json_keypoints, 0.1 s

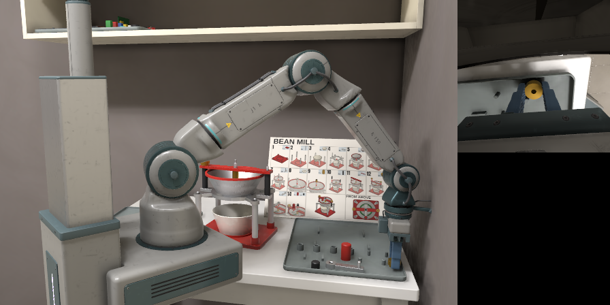R 567 -248 23, 0 1 -100, -76 -65 -1, 28. Base. Camera -402 -861 495, 58 80 -17, 81 -59 0
{"arm": {"points": [567.0, -249.3, 143.4, 585.4, -232.6, 23.6, 548.6, -264.1, 23.3]}, "base": [0.0, 0.0, 0.000]}

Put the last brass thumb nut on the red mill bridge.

{"arm": {"points": [564.3, -240.8, 189.3, 577.7, -226.2, 69.4, 550.7, -253.6, 69.2]}, "base": [0.1, 0.1, 0.000]}
